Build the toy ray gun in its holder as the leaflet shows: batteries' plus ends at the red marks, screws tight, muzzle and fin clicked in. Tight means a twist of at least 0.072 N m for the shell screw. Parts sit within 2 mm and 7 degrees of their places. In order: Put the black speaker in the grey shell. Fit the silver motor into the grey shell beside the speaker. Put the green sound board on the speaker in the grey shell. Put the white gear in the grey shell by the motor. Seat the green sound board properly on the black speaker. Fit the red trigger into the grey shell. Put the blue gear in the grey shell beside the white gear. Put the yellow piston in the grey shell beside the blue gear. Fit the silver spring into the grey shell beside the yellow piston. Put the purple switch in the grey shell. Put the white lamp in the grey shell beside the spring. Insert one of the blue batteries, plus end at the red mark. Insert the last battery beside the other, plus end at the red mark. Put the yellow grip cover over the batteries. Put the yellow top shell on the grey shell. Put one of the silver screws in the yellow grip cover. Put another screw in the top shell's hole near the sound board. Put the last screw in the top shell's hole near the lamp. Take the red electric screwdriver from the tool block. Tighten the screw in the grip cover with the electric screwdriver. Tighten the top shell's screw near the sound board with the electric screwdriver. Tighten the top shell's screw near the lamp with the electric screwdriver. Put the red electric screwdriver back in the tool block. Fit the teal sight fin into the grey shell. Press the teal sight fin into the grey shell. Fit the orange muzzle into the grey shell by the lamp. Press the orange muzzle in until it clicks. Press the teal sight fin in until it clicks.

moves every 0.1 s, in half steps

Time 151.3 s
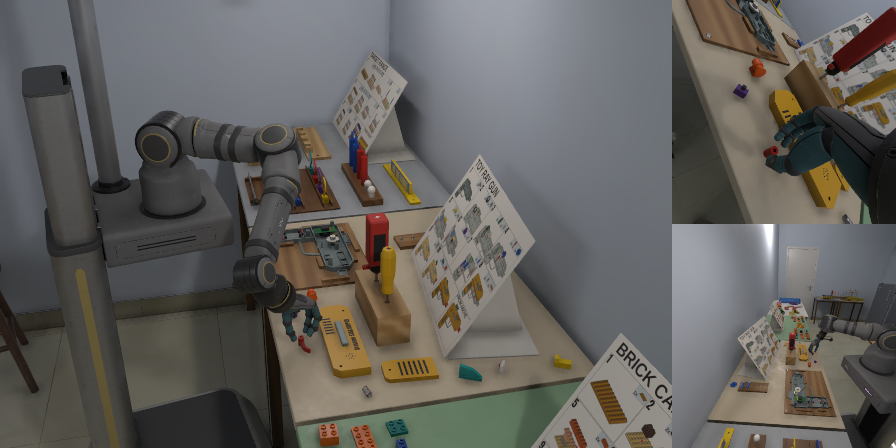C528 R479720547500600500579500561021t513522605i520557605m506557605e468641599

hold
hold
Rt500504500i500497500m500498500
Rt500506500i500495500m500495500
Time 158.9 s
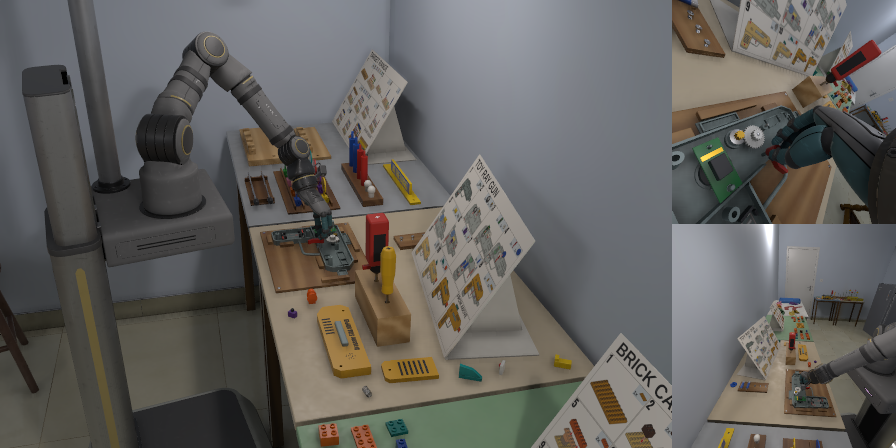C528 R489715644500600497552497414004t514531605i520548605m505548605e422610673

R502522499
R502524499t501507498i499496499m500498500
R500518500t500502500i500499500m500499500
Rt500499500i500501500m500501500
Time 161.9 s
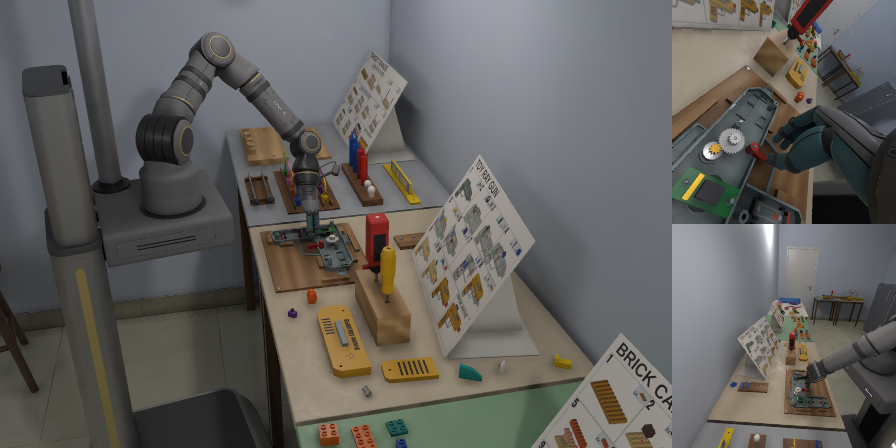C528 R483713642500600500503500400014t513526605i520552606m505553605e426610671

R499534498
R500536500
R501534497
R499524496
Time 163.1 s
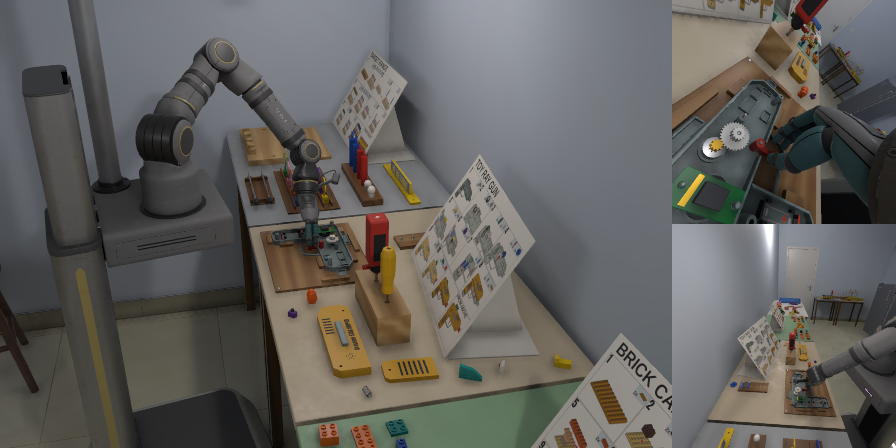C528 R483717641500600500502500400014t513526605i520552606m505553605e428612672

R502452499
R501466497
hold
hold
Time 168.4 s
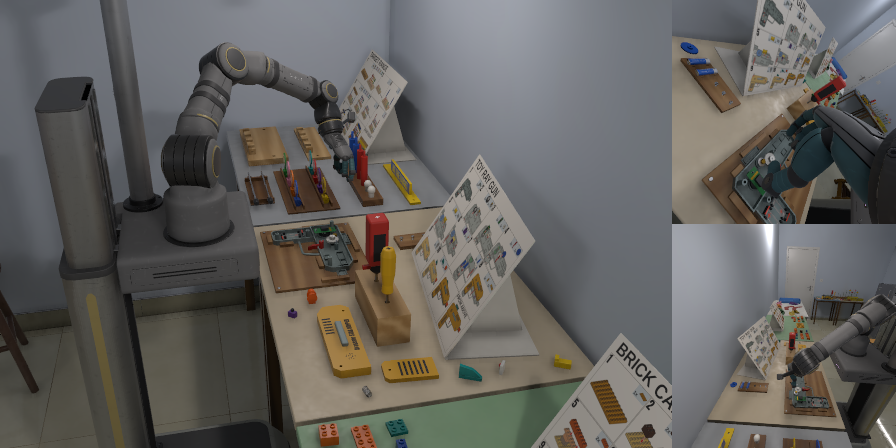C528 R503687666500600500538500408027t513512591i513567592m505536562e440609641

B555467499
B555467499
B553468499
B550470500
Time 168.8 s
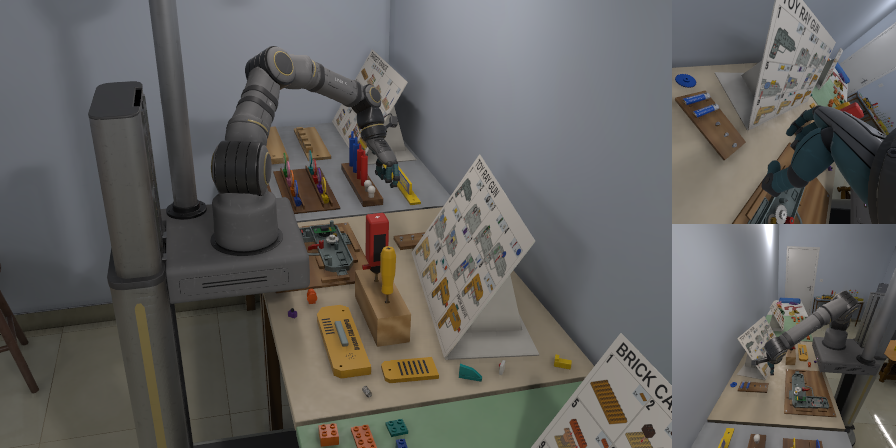C528 R533687655500600500538500407027t513512591i513567592m505536562e466609631

B544474500
R501498497 B536479499
B526484499
B516490500
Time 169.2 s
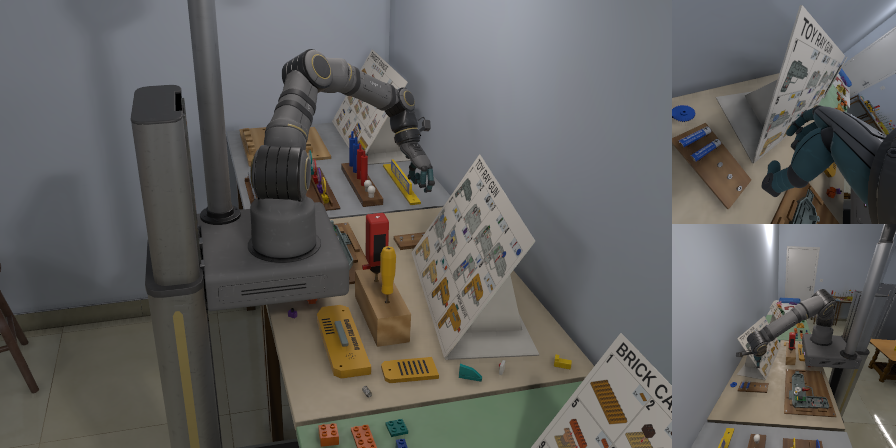C528 R551688648499600500538500407027t513512591i513567592m505536562e484609625

hold
hold
R500502500500498500500 B500500500
R521518503500490500500
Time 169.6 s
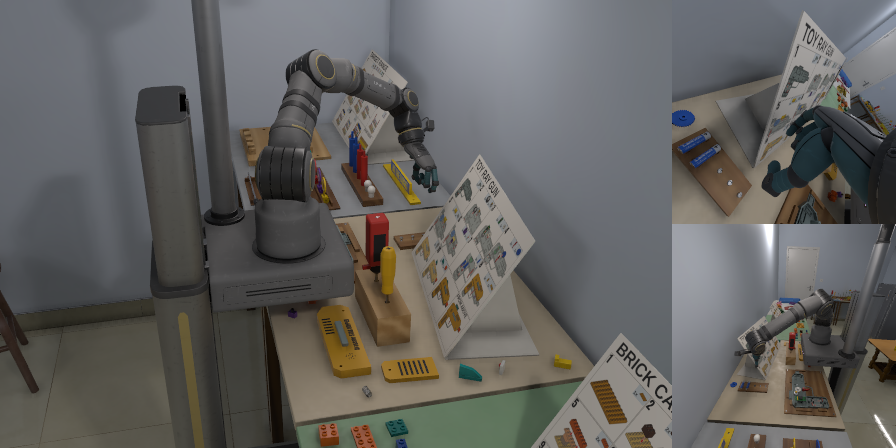C528 R552687648500600500538500407027t513512591i513567592m505536562e486609624

R543538507500480500500
R562560514500468500500
R579574517500458500500
R588584520502452499500
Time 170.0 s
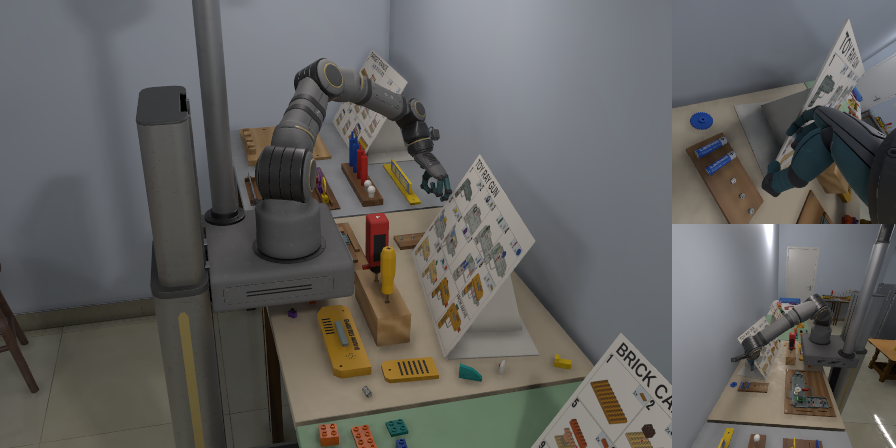C528 R561696650499600499552499414027t513512591i513567592m505536562e491615626

R594588521502450499500
R594588521502450499500
R591586521502452499500
R580576518502458499500
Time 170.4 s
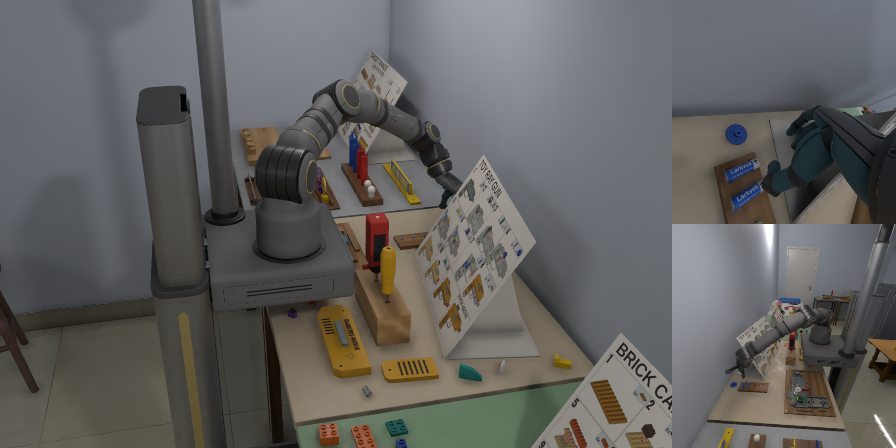C528 R576710654499600499573500432027t513512591i513567592m505536562e500628627

R565562514502466499500
R542538508502478499500
hold
hold
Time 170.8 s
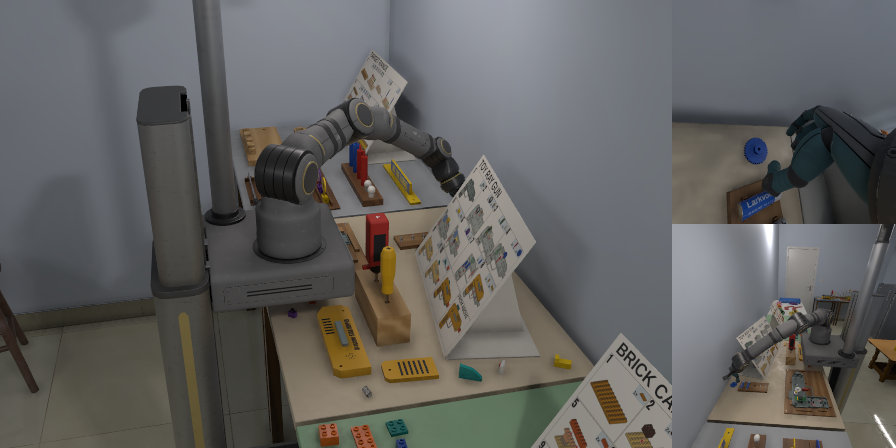C528 R584718655500600499582500443027t513512591i513567592m505536562e506636625

hold
hold
hold
hold
R504520509
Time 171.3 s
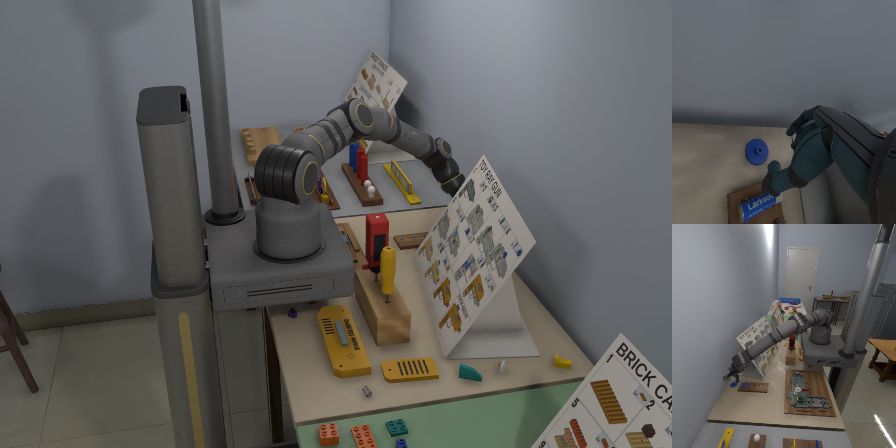C528 R585719656500600499583500444027t513512591i513567592m505536562e506636625

R505540518
R504552517502502499500
R502546511
R502530503
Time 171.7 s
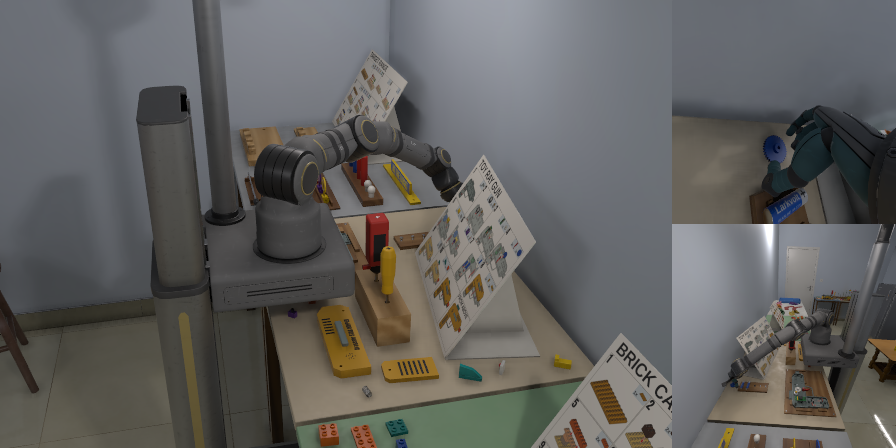C528 R586726658500600499583499444027t513512591i513567592m505536562e509645624

hold
hold
Rt500503500i500497500
Rt500505500i500495500
hold
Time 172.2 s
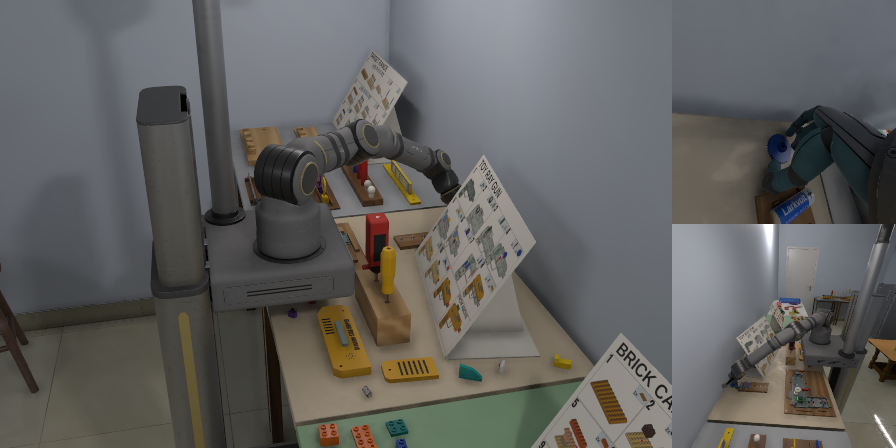C528 R586728658501600500582499443024t513514591i513565592m505536562e509647623

Ri501495500
Ri501495500
Ri501495500
Rt500496500i501495500
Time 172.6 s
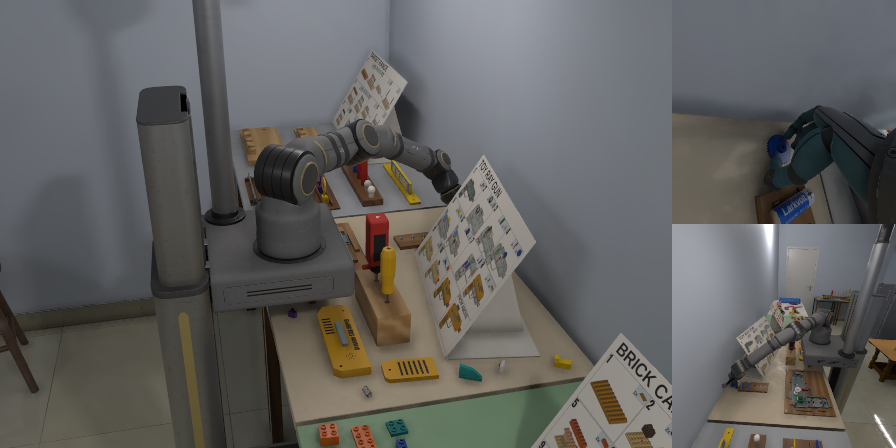C528 R586728658501600500582499443018t513517591i514559592m505536562e509647623

Rt500499499i500499499
Rt500503499i500498499m500500499
Rt501508498i501495498m500500497
Ri501493498
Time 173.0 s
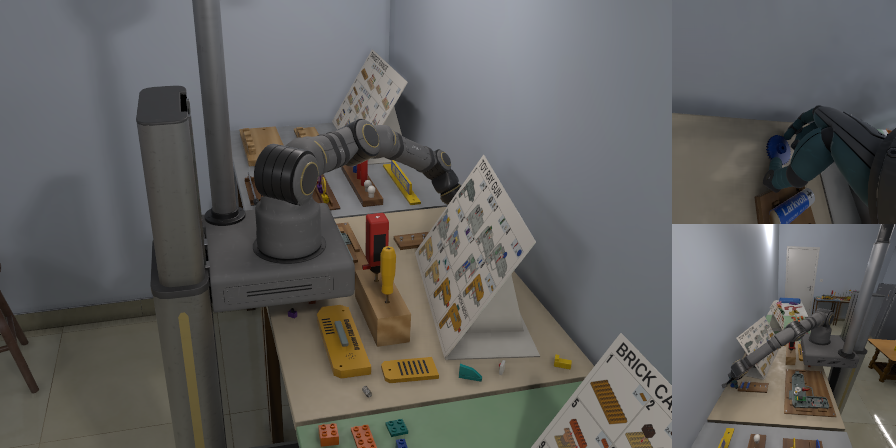C528 R586728658501600500582499443018t513516591i514559592m505536561e509647623

Ri501491497m500500497
Rt500506498m500500497e512492492
Ri501492497
R501494497m500500497e514486493
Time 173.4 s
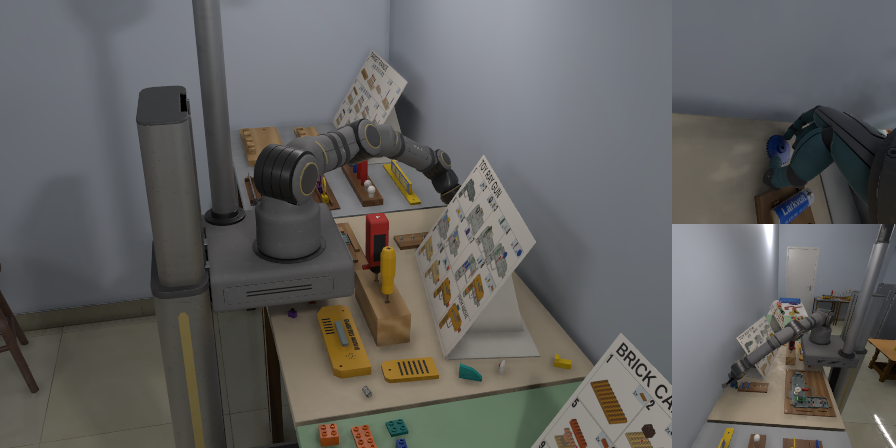C528 R586728658501600500582499443018t514517591i514559592m505536558e511646623

R499476498e506470498
R493454497500498500500
R469442494500496500500m500500498
R442442489500494500500
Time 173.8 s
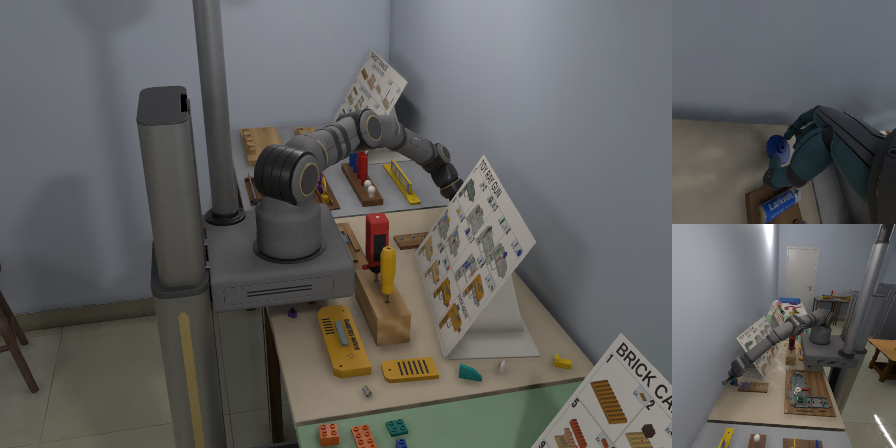C528 R584722658501600500583499444018t514517591i514559592m505536555e510638623

R412446480500492500500
R391448475498492501500t499506498m500501498
R380450472498490501500
R377452472498490501500
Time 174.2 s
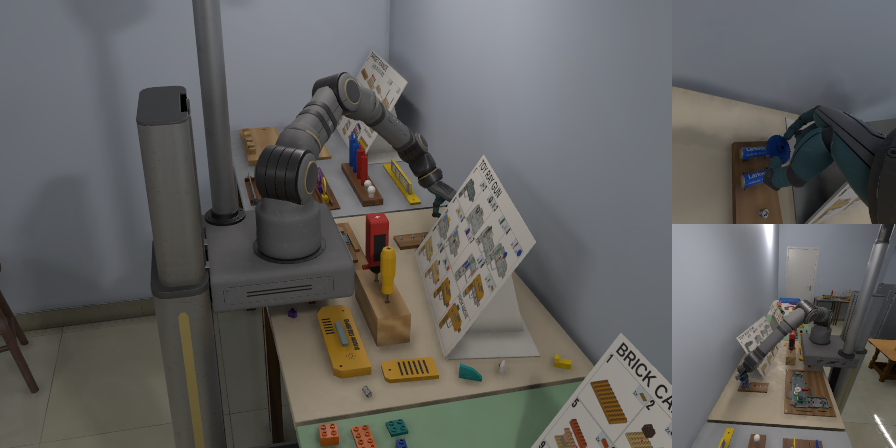C528 R571714656501600500585499448018t514517591i514559592m505537554e497618626

R374454471498490501500
R374458471498490501500
R373468472499490503500
R370484472499490503500
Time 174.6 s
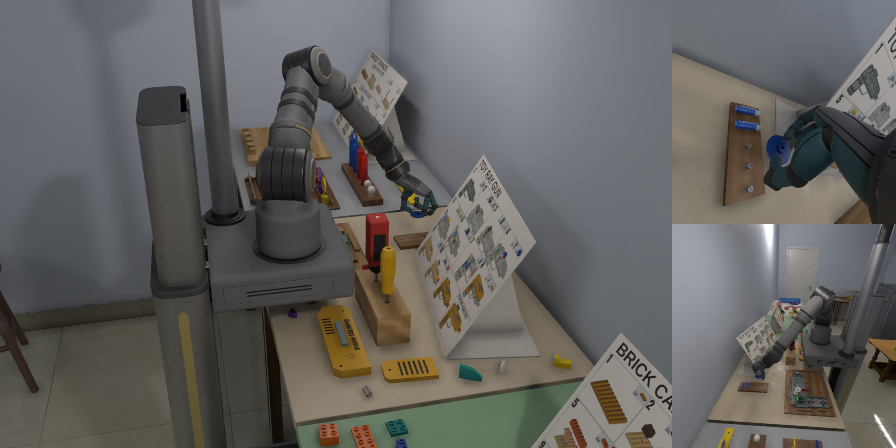C528 R547706651501600500589499454019t513517591i514559592m505537553e482604622

R370504472498490501500
R371518474498490501500e432474481
R373528472498490501500e435486486
R373534472498490501500e435492486
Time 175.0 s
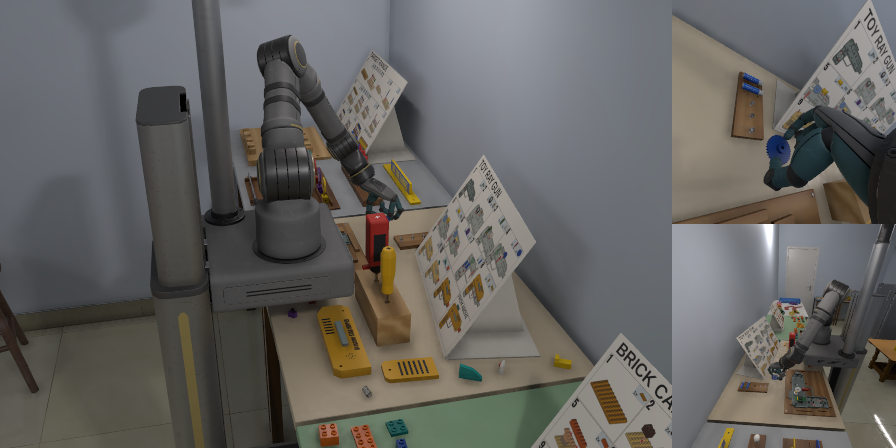C528 R525708647501600500591500460019t513517591i514559592m505537553e469599619

R376536473500490500500
R378536474500490500500
R394530475500490500500
R413524479
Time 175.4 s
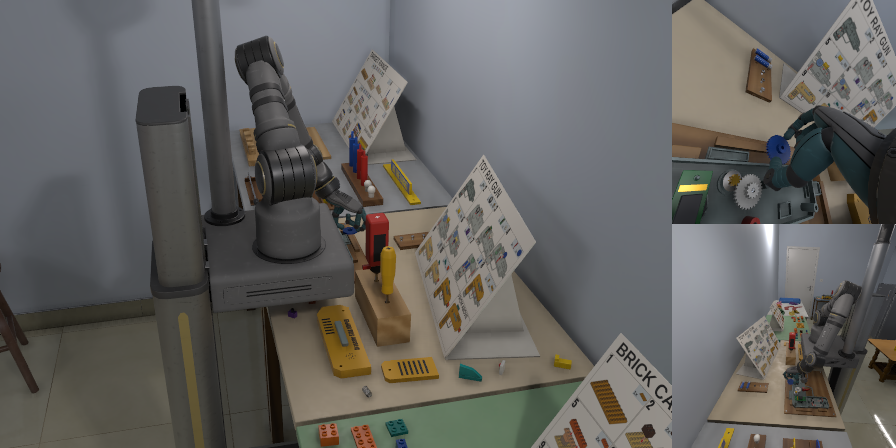C528 R505714643501600500594499465019t513517591i514559592m505537553e458599616

R448514487499496503500
R476508492
hold
hold
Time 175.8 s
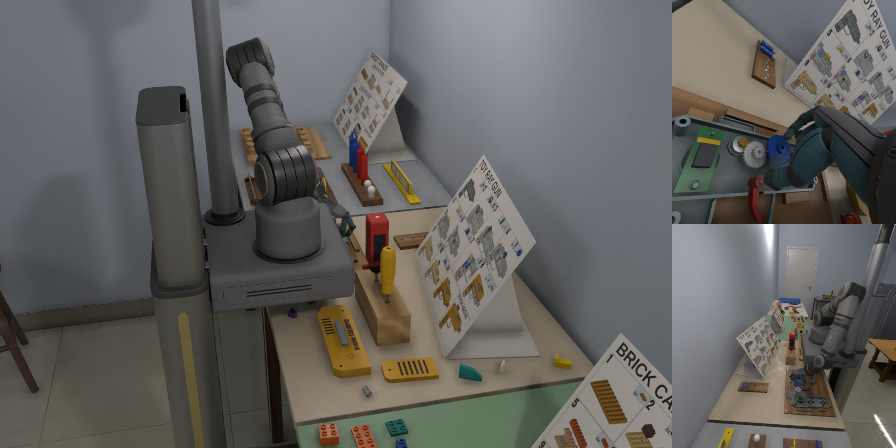C528 R498716641500600500594500467019t513517591i514559592m505537553e455600616

R502498499
hold
R502502496501500502500
R504510492505498504500
R503512491
hold
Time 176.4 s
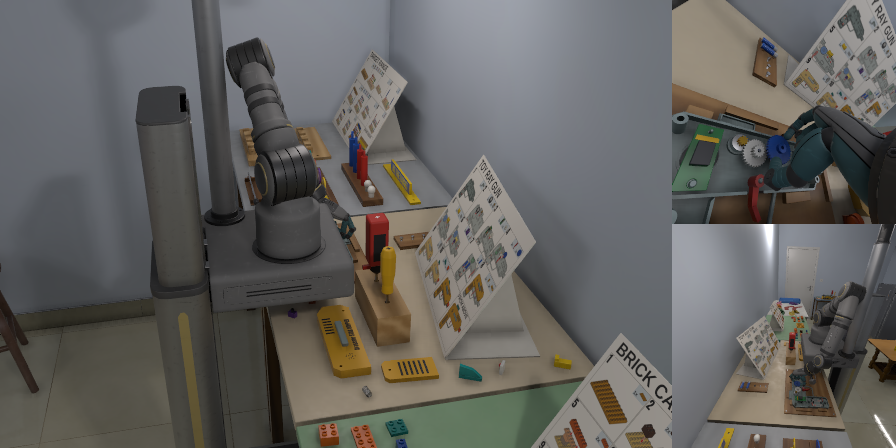C528 R498717641499600502595502468019t513517591i514559592m505537553e455600616

R502502496501498502500
hold
hold
hold
hold
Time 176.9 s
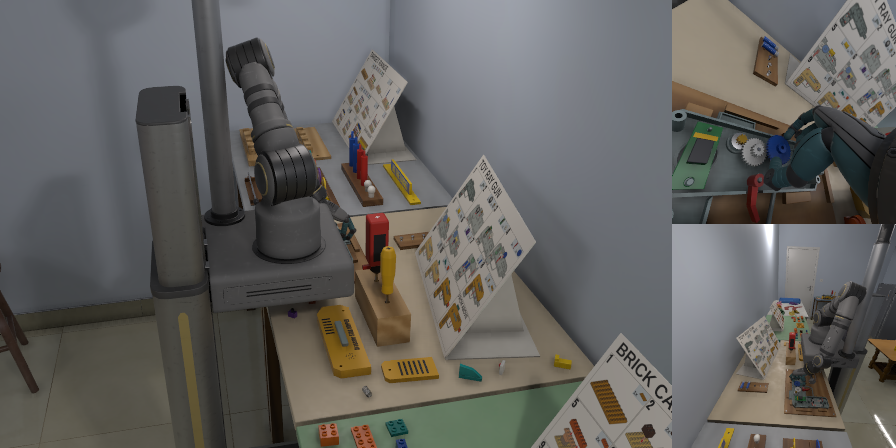C528 R498718640498600502595502468019t513517591i514559592m505537553e455600616

hold
R503500501
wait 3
R504500499
R504502499
R504506499
R503508501
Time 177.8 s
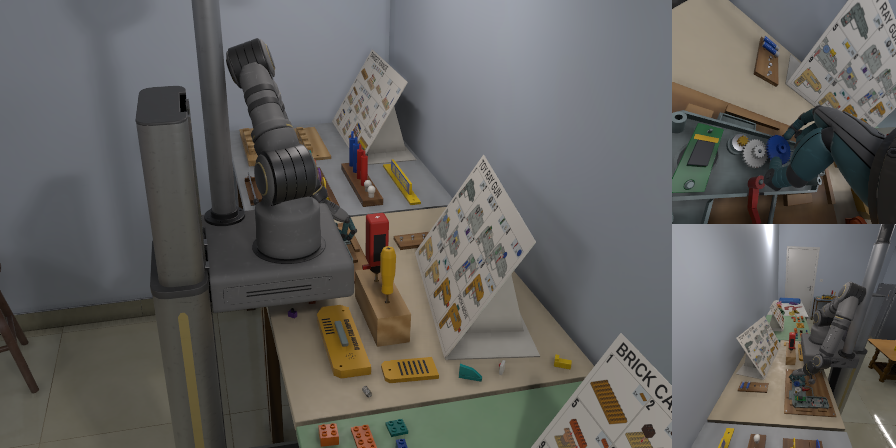C528 R498718641498600502595502468019t513517591i514559592m505537553e455600616

R502506499
Rt499506497i502491496
hold
hold
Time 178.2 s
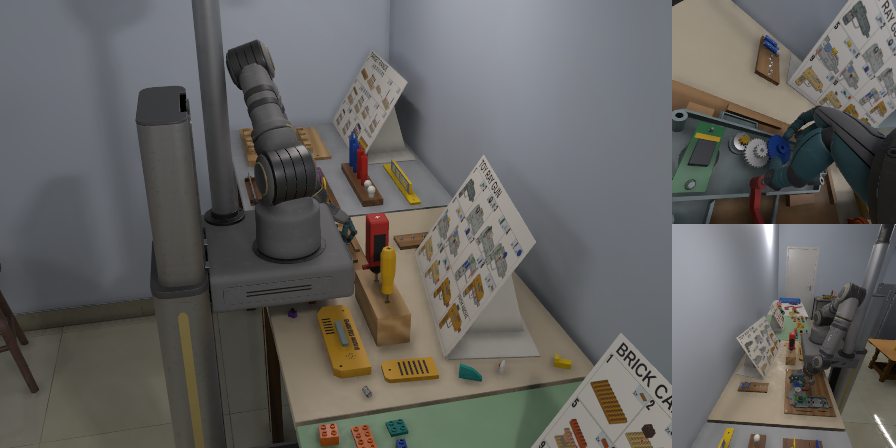C528 R498719641498600502595502468019t513517591i515559592m505537553e454601617

R502504499
R502510499t499505498i500494498
Rt500502499i500498499
Rt500499500i500501500
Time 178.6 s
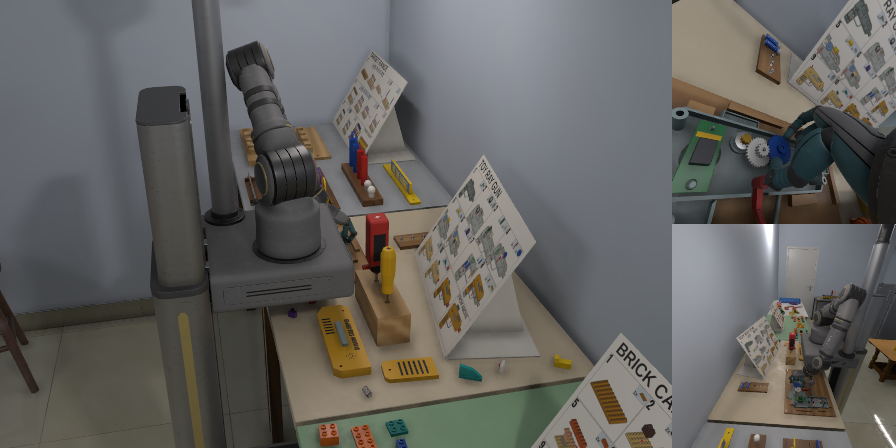C528 R498720641498600502595503468019t512517591i515559592m505537553e454602618

Rt500498500i500501500
Rt500497500i500502500
Rt500497500i500504500
Ri499505500m500499504
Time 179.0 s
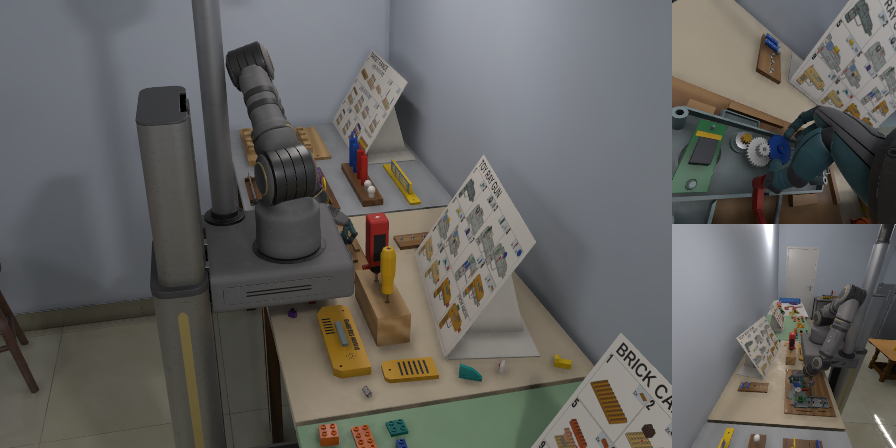C528 R498721641498600502595502468022t512514591i515561592m505537553e454602618

Ri499503500m500500505
R502496499t501500499m500500505
R502482499m500500505
R502464496m500500505
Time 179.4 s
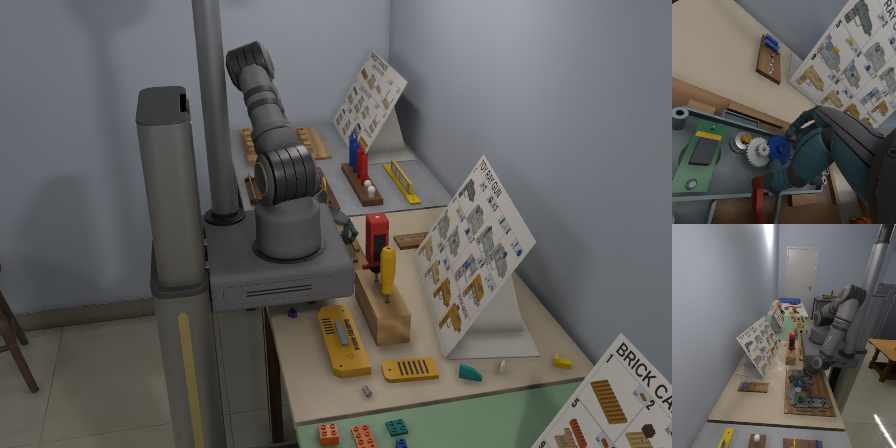C528 R498720641498600502595503468024t513514591i514564592m505537558e454602617

R502452492t500501500
R501452487m500500502
R499466488
hold
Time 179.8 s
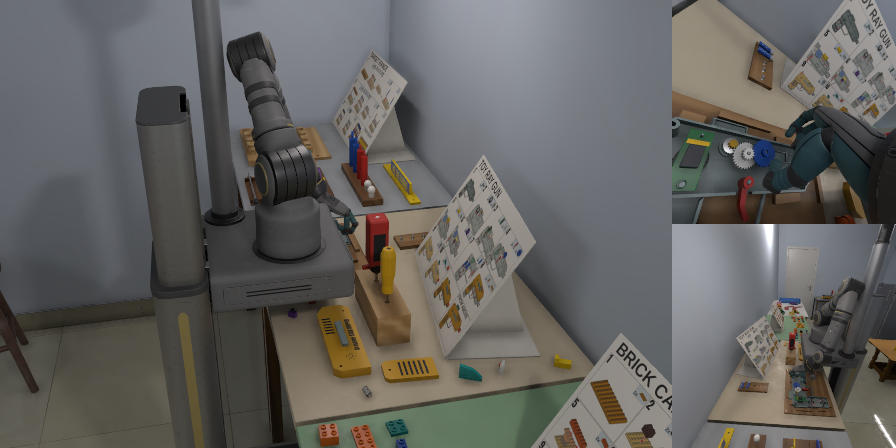C528 R498712639498600502595503468023t513514591i514564592m505537562e456595612

hold
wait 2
Rt500500501i499501501
Rt501496506i499506507
Rt501488512i498515512
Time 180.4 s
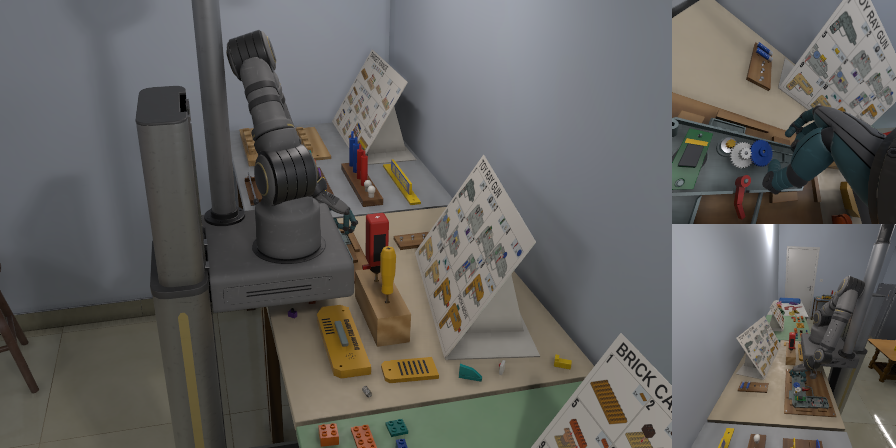C528 R498712639498600502595502468027t514512594i513568596m505537562e456595611

Rt501480512i500520511
Rt501480507
Rt499486502i501508501
Ri501504499
hold
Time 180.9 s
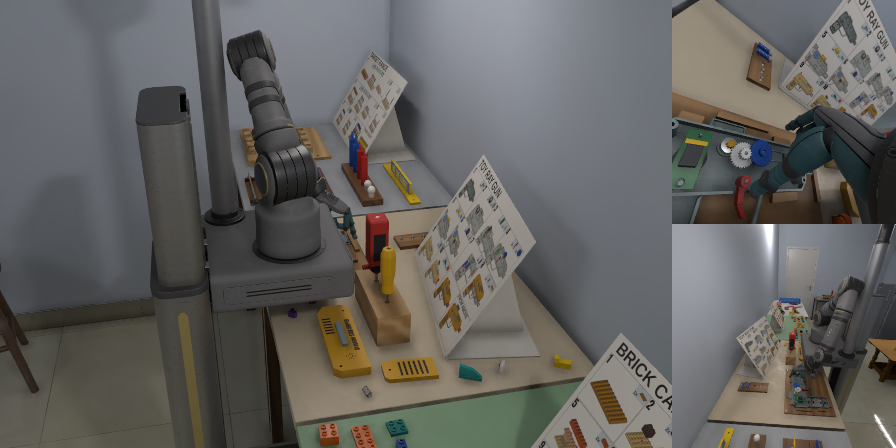C528 R498712639498600502595502468059t514490604i513587605m505537562e456595611

Rt499499500
R515488497t499506501i499493501
R539468493500496500500t500512501i500489501
R567446491500492500500t500513501i500489501
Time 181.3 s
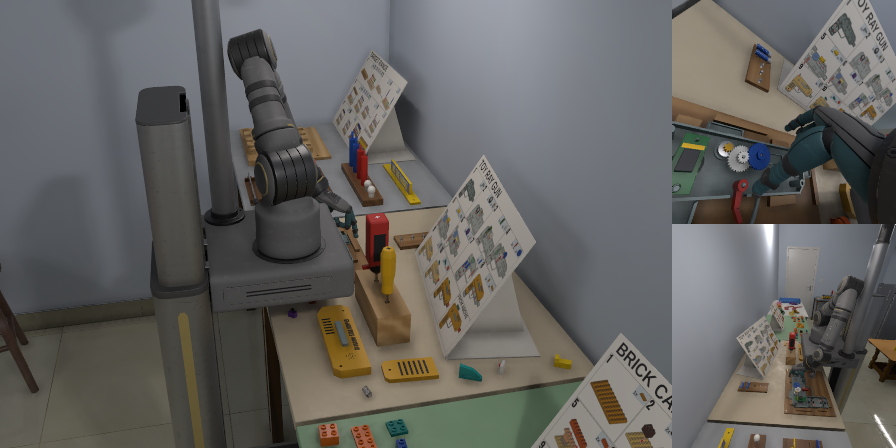C528 R500710639498600502595502469053t512494604i513582605m505537562e457594610

R589430488498488501500i500489500
R600420488497486499500t500506499i500487500
R606416486497486499500t500503498i500488500
R609414487497486499500t500508499i500488500
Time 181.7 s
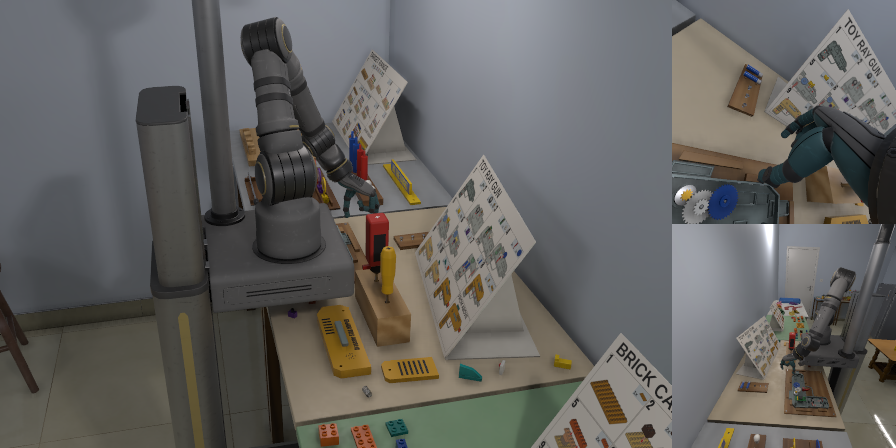C528 R513699637498600501597503475036t513505605i513569605m505537562e466586603

R611414486497486499500t500510500i500493500
R611414486497486499500t500511500i500495500
R609414487497486499500t500511500i500496500
R609414487497486499500t500501500i500495500
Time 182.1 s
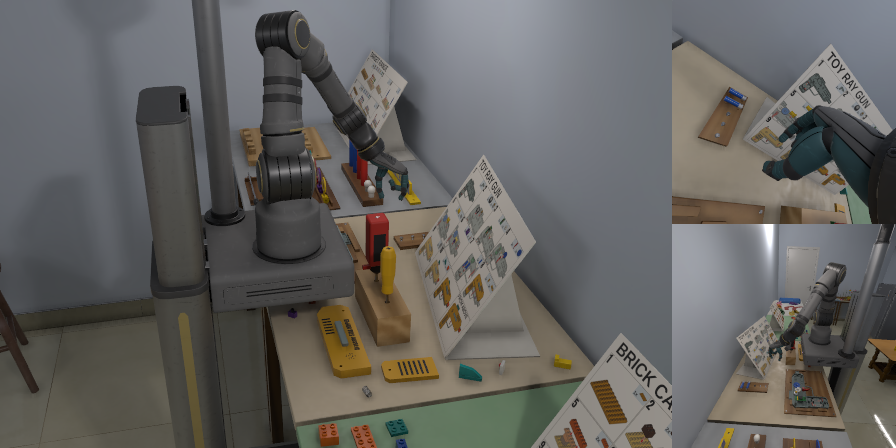C528 R534683635497600499599503484019t513516605i513560605m505537562e474581593

R609412487497486499500t500499500i500498500
R611412486497486499500t500503500
R609412487497486499500t500505499i500496499
R608414485497486499500t500502500i499500500
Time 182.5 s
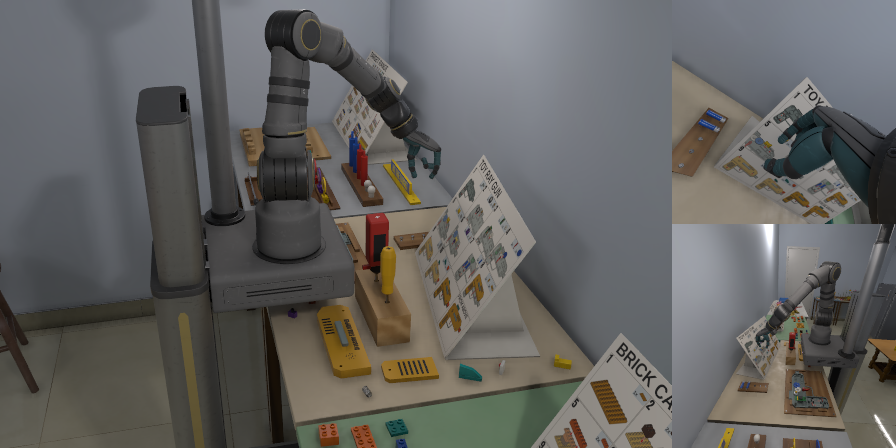C528 R552669633497600497600503492015t513519604i513557605m505537562e479579587

R609414482499486498500t500501500i500499500
R607418469499490498500t500505499i500496499m500500499
R600428447499498498500t500502500i500501500m500500501
R590442422502508499500t500501500
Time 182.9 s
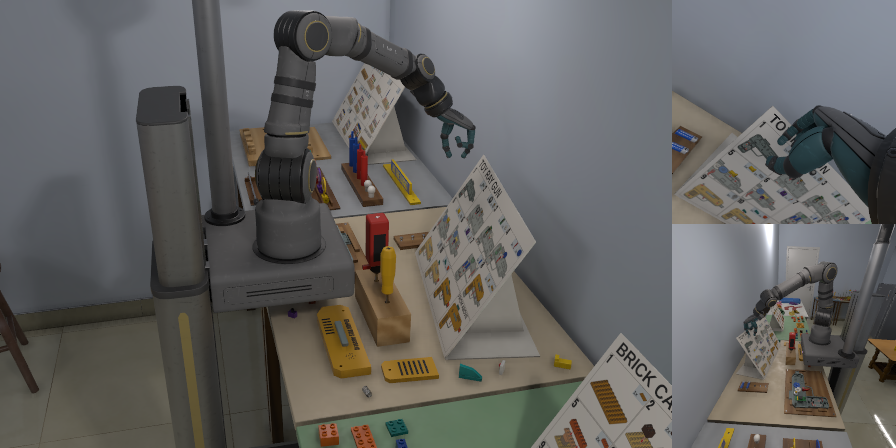C528 R569655628497600496600503497010t513522604i513555605m505537562e483579587

R574458399503520498500m500500501
R563468383504526499500
R558476374504530499500
R555478371504532499500
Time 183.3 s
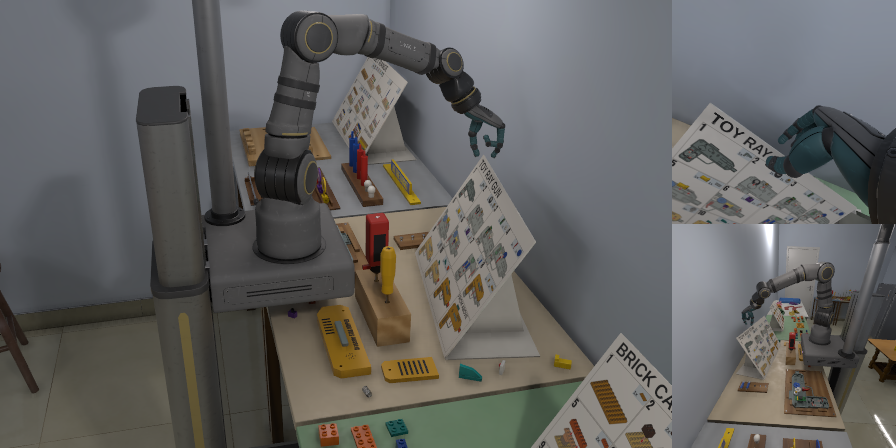C528 R579649613497600498599502487013t513521604i513557605m505537563e486579584

R553480370504532499500
R551484372504530499500
R550490374503528498500
R546498382501512497500
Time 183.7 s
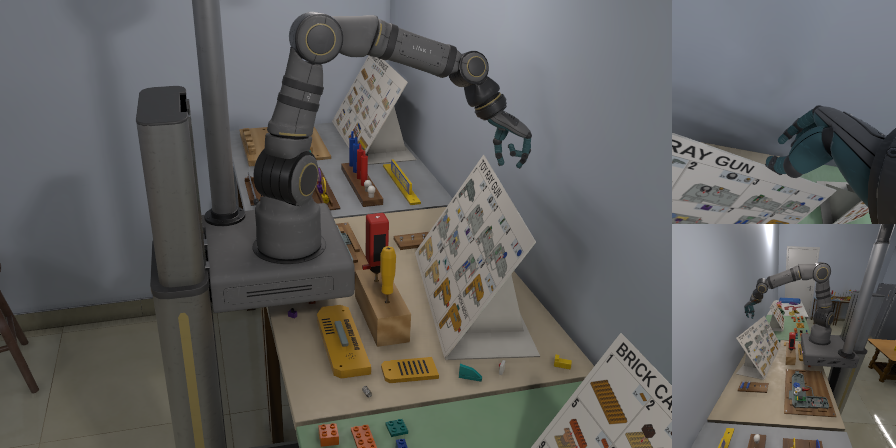C528 R589646589498600502595503468013t513521604i513557605m505537563e490579582

R540506398497482495500
R532514411492454496500
R527520419488438493500
R527524422487434492500
